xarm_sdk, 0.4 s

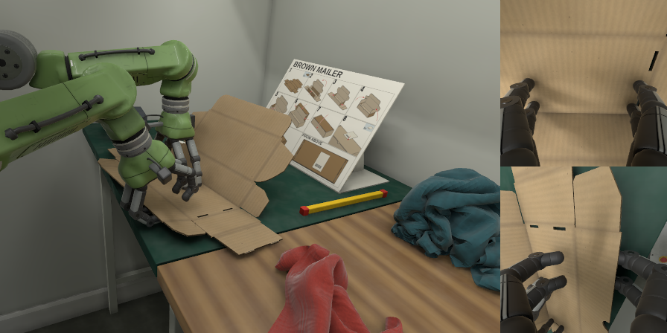R 404 -96 21, 44 -1 -90, -90 2 -44, 47, tips 18 -31 130, 18 32 132, -18 32 132, -18 -31 130. L 504 52 18, 0 0 -100, 3 100 0, 126, tips 19 75 146, 18 -75 146, -18 -74 147, -18 74 146. Base. Camera 77 -632 371, 65 66 -38, 73 -67 9
right.set_servo_cartesian([403.8, -95.7, 21.1, -153.9, -0.1, -91.4])
right.set_gripper_position(315)
right.move_thumb(18.1, -30.8, 130.3)
right.move_index(18.4, 31.9, 131.6)
right.move_middle(-18.4, 31.9, 131.6)
right.move_ring(-18.4, -30.8, 130.3)
left.set_servo_cartesian([504.5, 52.1, 18.2, 180.0, -0.2, 178.4])
left.set_gripper_position(850)
left.move_thumb(19.1, 75.3, 146.3)
left.move_index(18.4, -74.6, 145.8)
left.move_middle(-18.4, -74.1, 146.5)
left.move_ring(-18.4, 74.0, 146.3)
base.move(0.0, 0.0, 0.0)

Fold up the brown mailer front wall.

right.set_servo_cartesian([438.8, -96.2, 54.0, -156.4, -0.1, -91.4])
right.set_gripper_position(237)
right.move_thumb(18.1, -30.4, 130.1)
right.move_index(18.4, 29.7, 129.6)
right.move_middle(-18.4, 29.7, 129.6)
right.move_ring(-18.4, -30.9, 130.2)
left.set_servo_cartesian([502.1, 52.2, 2.3, 180.0, -0.2, 178.4])
left.move_thumb(18.5, 73.4, 146.6)
left.move_index(18.4, -73.4, 146.7)
left.move_middle(-18.4, -74.0, 146.6)
left.move_ring(-18.4, 74.1, 146.3)
base.move(-0.2, 0.0, 0.0)
